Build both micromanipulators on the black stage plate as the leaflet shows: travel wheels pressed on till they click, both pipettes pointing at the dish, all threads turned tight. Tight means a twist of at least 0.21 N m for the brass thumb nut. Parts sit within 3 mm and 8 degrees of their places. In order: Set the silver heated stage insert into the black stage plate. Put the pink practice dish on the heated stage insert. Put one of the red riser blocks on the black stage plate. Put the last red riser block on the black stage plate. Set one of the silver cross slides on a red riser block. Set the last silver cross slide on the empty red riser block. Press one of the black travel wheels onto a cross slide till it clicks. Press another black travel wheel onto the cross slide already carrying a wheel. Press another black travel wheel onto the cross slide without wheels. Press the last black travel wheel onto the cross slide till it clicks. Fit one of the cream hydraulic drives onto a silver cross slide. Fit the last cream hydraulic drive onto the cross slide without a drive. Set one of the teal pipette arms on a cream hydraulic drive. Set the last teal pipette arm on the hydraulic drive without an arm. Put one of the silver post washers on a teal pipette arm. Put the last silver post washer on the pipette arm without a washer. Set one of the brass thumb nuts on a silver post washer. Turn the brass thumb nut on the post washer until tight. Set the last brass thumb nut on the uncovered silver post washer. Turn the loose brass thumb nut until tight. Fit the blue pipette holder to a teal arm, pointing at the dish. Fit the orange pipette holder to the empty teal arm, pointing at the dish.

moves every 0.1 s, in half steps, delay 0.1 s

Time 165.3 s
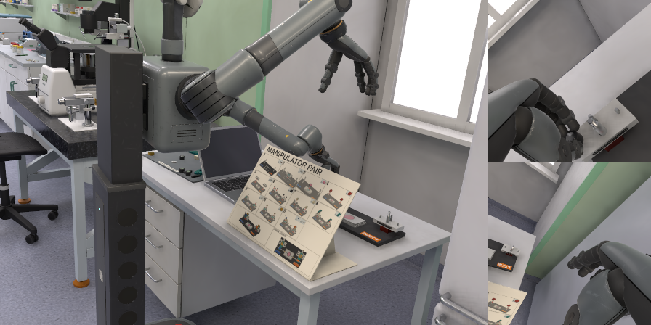C518 R566545553500600501596500529096t517487622i529606623m506607625r482607621e485547504 L590656682500600500417500444012t517468622i525440624m506439624r486457556e488589708

hold
L499502503
hold
hold
hold
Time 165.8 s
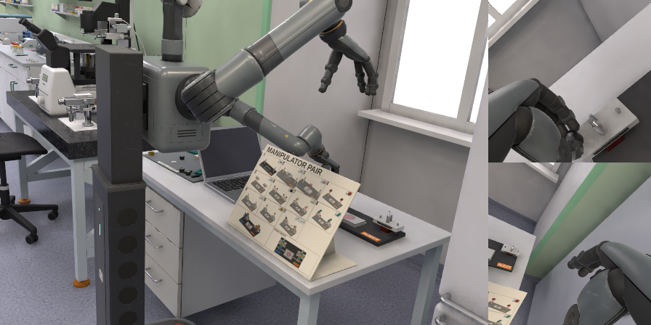C518 R566545553500600501596500529096t517487622i529606623m506607625r482607621e485547504 L590656683500600500417500444012t517468622i525440624m506439624r486457556e488589708

L502500499
L504502500
L505506502t501477491m500515493
L503508501
L500510500
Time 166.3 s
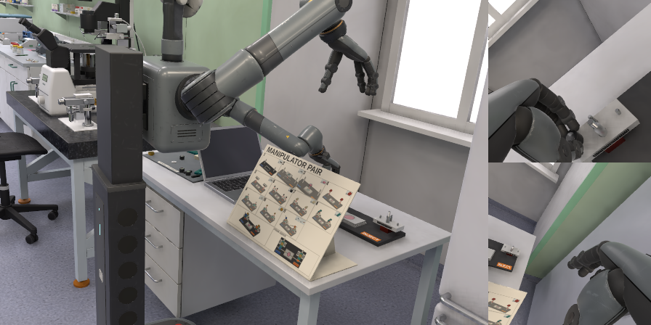C518 R566545553500600500596500529096t517487622i529606623m506607625r482607621e485547504 L591657683500600500417500444012t517468622i525440624m506438624r486457556e489590706

L500510500
L500508500
L500508500
L500506500
